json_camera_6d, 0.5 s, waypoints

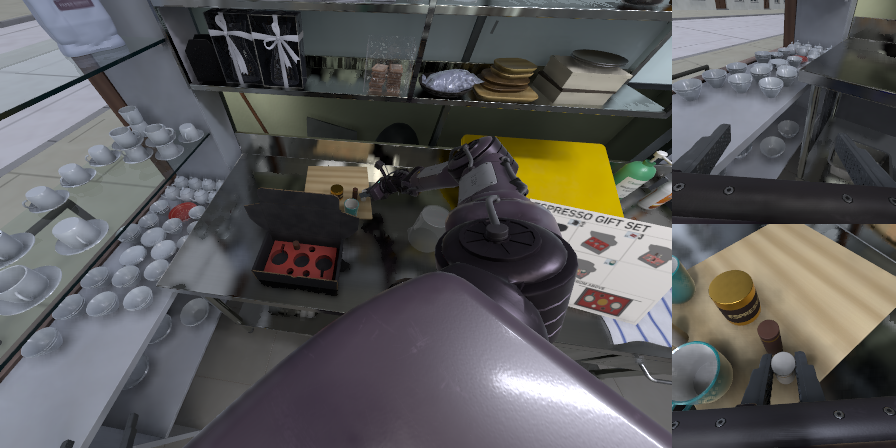R 121 -132 960, -55 9 83, 62 -62 48, 22. L -514 458 488, -36 -52 77, 93 -26 26, 110. Base. Head -42 52. Camera 1577, 0 -61 -79
{"right": {"position": [0.121, -0.132, 0.960], "rotation": [-0.559, -0.780, -0.283, 0.620, -0.619, 0.483], "gripper": 0.022}, "left": {"position": [-0.514, 0.458, 0.488], "rotation": [-0.069, -0.810, -0.582, 0.931, -0.263, 0.255], "gripper": 0.110}, "base": [0.000, 0.000, 0.000], "head": [-0.733, 0.908]}

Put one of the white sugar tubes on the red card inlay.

{"right": {"position": [0.067, -0.200, 0.798], "rotation": [-0.536, -0.799, -0.273, 0.653, -0.598, 0.465], "gripper": 0.014}, "left": {"position": [-0.514, 0.458, 0.488], "rotation": [-0.069, -0.810, -0.583, 0.931, -0.263, 0.255], "gripper": 0.110}, "base": [0.000, 0.000, 0.000], "head": [-0.731, 0.908]}
